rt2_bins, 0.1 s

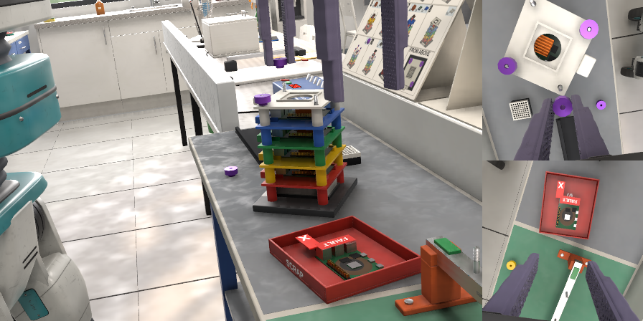R 601 -265 249, 0 0 -100, 91 42 0, 64. L 516 112 230, 0 0 -100, -98 -20 0, 25. Base. Camera 510 -901 379, -7 95 -30, 99 4 -11

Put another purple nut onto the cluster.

0 128 128 128 128 128 128 128 128 128 128 128 128 128 255 128 128 128
